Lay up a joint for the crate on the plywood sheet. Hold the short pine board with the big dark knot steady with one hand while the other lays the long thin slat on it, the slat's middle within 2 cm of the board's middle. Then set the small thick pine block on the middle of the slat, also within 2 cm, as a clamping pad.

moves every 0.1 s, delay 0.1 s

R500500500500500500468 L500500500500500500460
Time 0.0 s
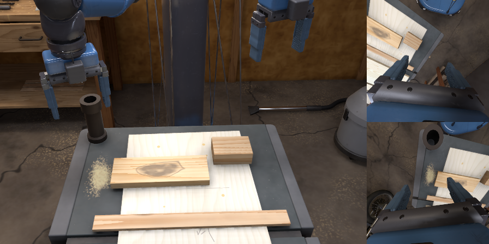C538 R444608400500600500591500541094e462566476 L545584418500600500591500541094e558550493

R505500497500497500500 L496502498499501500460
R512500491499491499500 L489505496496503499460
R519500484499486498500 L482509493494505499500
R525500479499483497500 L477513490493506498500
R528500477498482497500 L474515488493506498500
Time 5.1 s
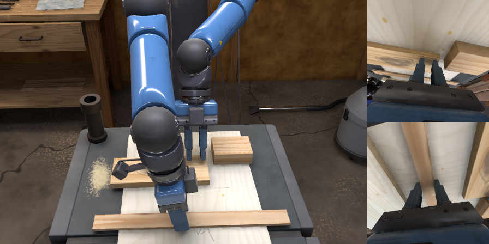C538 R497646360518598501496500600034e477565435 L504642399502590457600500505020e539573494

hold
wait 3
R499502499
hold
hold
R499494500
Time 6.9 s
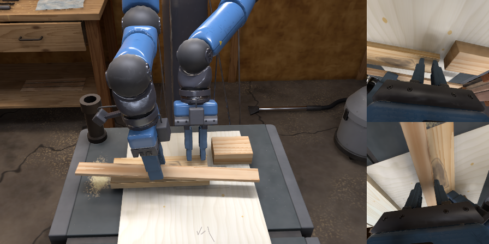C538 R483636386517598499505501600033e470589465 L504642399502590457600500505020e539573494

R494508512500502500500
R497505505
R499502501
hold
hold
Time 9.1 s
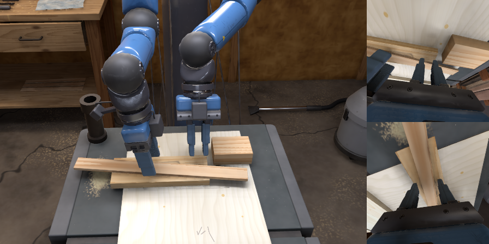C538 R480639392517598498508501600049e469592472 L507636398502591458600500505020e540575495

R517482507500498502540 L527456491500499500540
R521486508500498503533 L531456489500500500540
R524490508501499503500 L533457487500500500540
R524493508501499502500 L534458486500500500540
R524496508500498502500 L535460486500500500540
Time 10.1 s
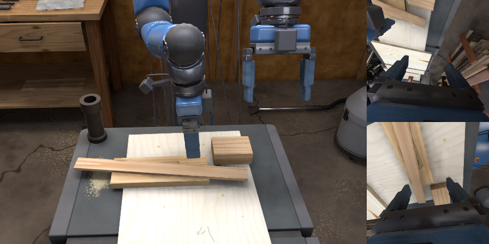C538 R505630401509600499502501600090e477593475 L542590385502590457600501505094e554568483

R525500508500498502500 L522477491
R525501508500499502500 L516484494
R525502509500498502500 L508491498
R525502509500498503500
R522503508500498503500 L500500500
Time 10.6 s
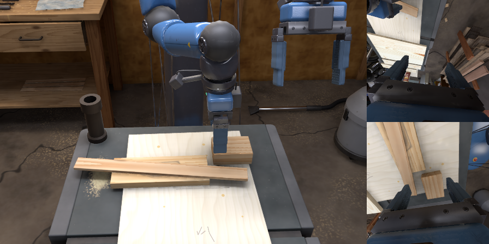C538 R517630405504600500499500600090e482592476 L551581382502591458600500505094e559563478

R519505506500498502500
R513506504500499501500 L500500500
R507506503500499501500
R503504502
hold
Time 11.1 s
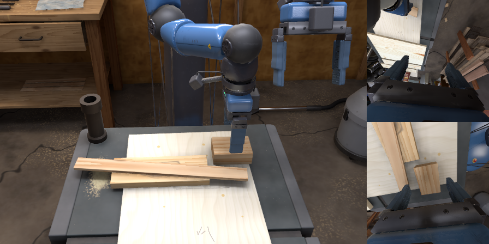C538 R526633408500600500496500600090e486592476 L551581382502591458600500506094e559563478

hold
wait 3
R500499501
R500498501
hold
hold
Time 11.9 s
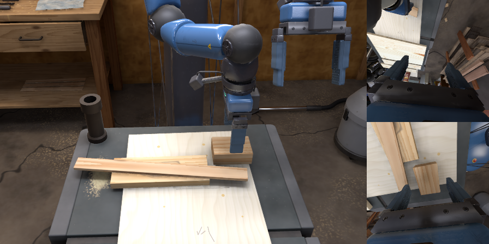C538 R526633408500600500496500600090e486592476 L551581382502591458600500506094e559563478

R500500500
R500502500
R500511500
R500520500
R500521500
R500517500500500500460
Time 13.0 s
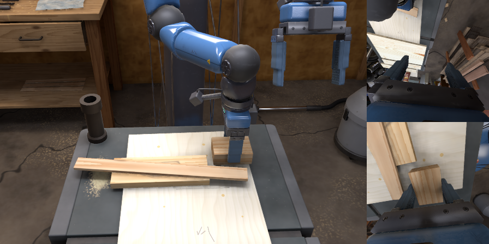C538 R526644408500600500496500600063e486592477 L551581382502591458600500506094e559563478

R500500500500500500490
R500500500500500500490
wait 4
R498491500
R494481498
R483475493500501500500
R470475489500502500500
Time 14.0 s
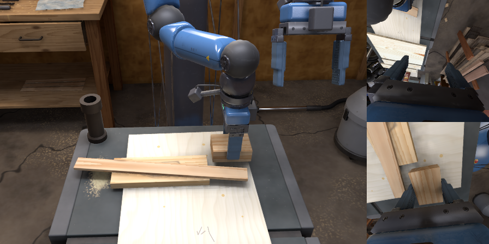C538 R525640408500600500496500600063e485592476 L551581382502591458600500506094e559563478

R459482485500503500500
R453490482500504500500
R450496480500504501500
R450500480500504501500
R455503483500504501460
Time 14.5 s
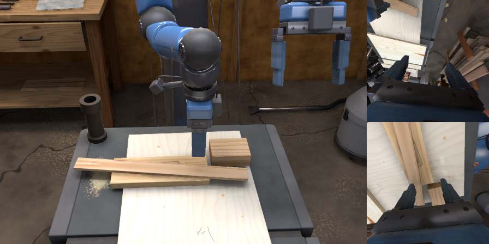C538 R503631399500600500502500600060e479592473 L551581382502591458600500505094e559563478

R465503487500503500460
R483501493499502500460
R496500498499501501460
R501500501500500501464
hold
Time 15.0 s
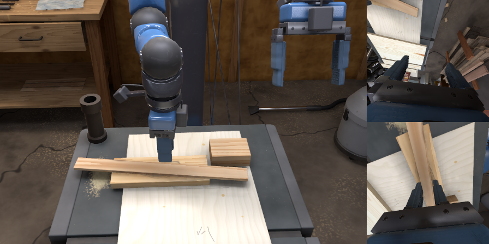C538 R488633393500600500506500600021e475591470 L551581382502591458600500506094e559563478

hold
hold
R510497504500500500540
R522494508500500500540
R533495512500499500540
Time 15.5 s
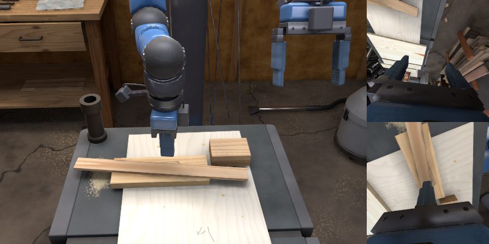C538 R490632394500600500506500600000e475591470 L551581382502591458600500506094e559563478

R541498515500497500540
R545500516500496500540
R545501516500496500540
R541502515500496499540
R536503513500496499536
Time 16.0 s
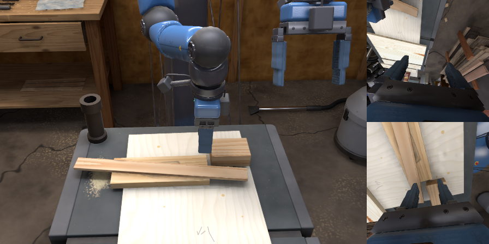C538 R512631402499600500501500600055e482592473 L551581382502591458600500506094e559563478

R527504510500496500500
R518504507500497500500
R509502503
hold
hold
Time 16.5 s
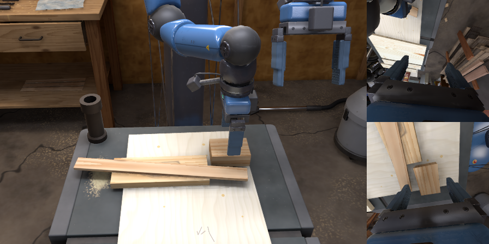C538 R525633406499600500495500600091e486591475 L551581382502591458600500506094e559563478

hold
R500511501500500500494
R500521501
R500522500
R500517500500500499460
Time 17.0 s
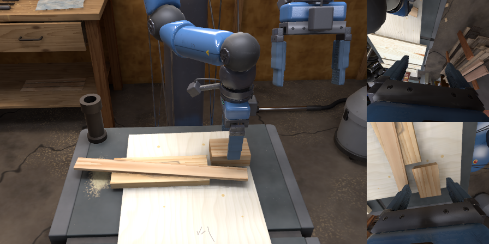C538 R525638407500600500496500600085e486592475 L551581382502591458600500506094e559563478

R500511500500500499460
R500507500500500500460
R500504500500500500490
R500504500500500500490
R499504500500500500490
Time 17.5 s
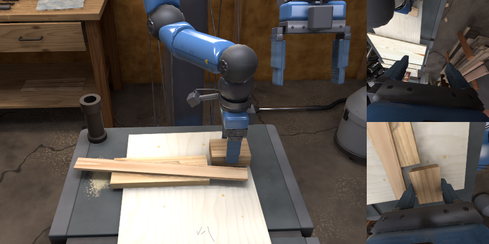C538 R525643406500600500495500600062e486592475 L551580382502590457600500505094e559563478

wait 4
R500504501
hold
hold
hold
R499496501
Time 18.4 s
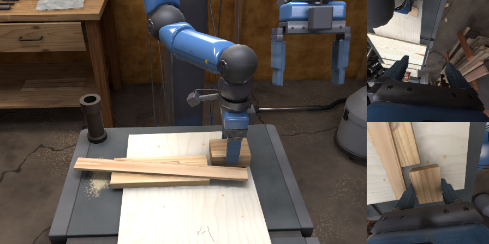C538 R525643406500600500495500600062e486592475 L551581382502591458600500505094e559563478

R498486500
R496471498500501500500
R492462497499502500500
R484459494498502499500
R476462491496502498500
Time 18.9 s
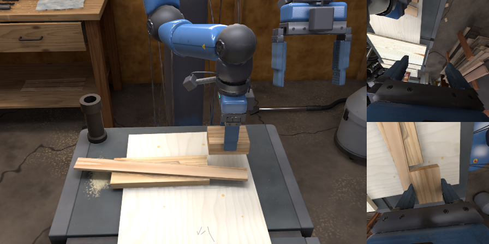C538 R522630405501600499497501600062e485591475 L551581381502591458600500506094e559563478

R467471487495503498500
R460482484495503499500
R456492483497503500500
R455500484500503501500
R456509486504502502500
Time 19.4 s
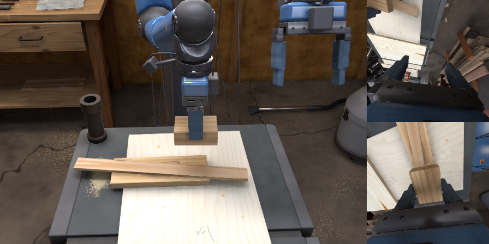C538 R502619397503600492503508600062e479592473 L551581382502591458600500505094e559563478

R459517488507502503500
R469523490505503502500
R480527494502503501500
R491523497501502500500
R497516499500502500500
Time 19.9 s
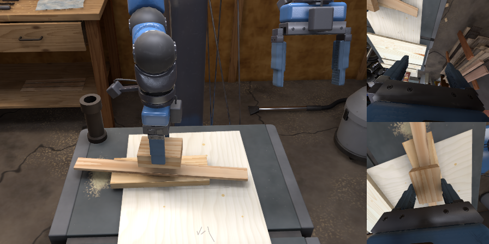C538 R485630392500600500507500600062e474590468 L551581381502591458600500506094e559563478

R500508500
hold
hold
hold
R500502501
R499505501
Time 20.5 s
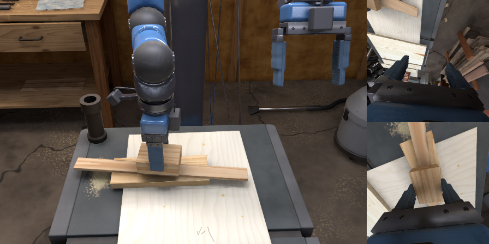C538 R484634391500600500508500600062e474591469 L551581382502591458600500506094e559563478

R499506501
R500504500
R500503500
R500502500500500500522
hold
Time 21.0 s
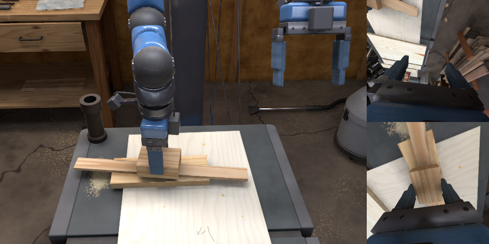C538 R484636391500600500508500600062e474591470 L551581382502591458600500506094e559563478

R500501500
hold
hold
hold
hold
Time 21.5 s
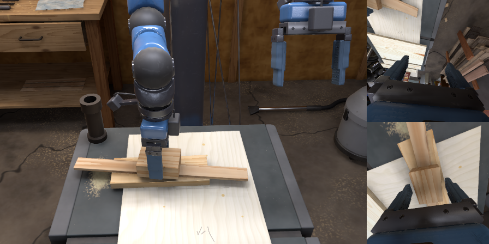C538 R484637391500600500508500600084e474591470 L551581382502591458600500506094e559563478

hold
R500488501500500500509
R500475501
R500465499497500500500
R500460499495500500500
R501459499491500499500
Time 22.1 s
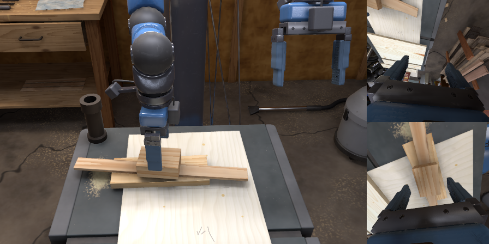C538 R484628391501600498508502600093e474591469 L551581382502591458600500506094e559563478

R501463497488500498500
R500471498489500498500
R500480498492500499500
R500490499
hold
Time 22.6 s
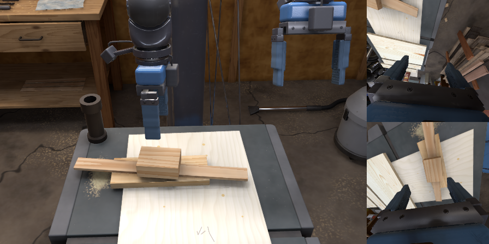C538 R484611390503598481509518598093e473591471 L551581382502591458600500506094e559563478

hold
hold
hold
hold
hold
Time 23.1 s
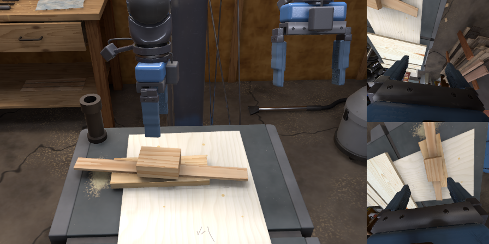C538 R484609390503598480509520598093e473591471 L551581382502591458600500506094e559563478

hold
hold
hold
hold
hold
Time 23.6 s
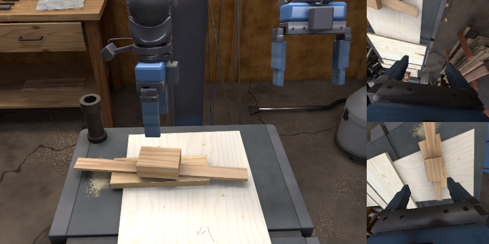C538 R484609390503598480509520598093e473591471 L551581382502591458600500506094e559563478

done
